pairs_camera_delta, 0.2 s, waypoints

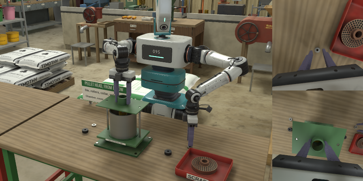R -69 52 1567, 0 93 36, 89 16 -42, 56. L 285 268 1590, 1 93 37, -7 37 -93, 44. Base. Camera 879, -1 -93 -37

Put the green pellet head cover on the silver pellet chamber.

R: position x=+0 y=+13 z=+6 rotation rx=+0.0 ry=+0.2 rz=-0.1 grip=-10 | L: position x=+0 y=+0 z=+0 | base forward=+0 left=+0 turn_left=+0.0
